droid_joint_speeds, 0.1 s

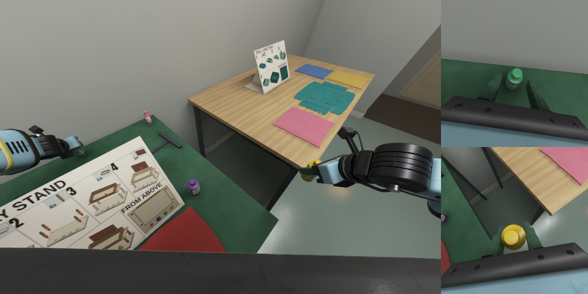R joints 97 78 -86 138 -123 60 -134, 432 -276 977, 53 21 -82, 37 -93 1, 37. L joints 117 59 -144 63 44 -23 96, 597 689 872, 59 47 -66, 63 -78 1, 52. Torso joints 457. Base. Camera 161 2 1372, 67 1 -74, 2 -100 0

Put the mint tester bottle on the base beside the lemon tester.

[0.00, 0.00, 0.00, 0.00, 0.00, 0.00, 0.00, 0.80, 0.00, 0.00, 0.01, 0.00, 0.00, 0.00, -0.01, 0.52, 0.000, 0.000, 0.000, 0.00]
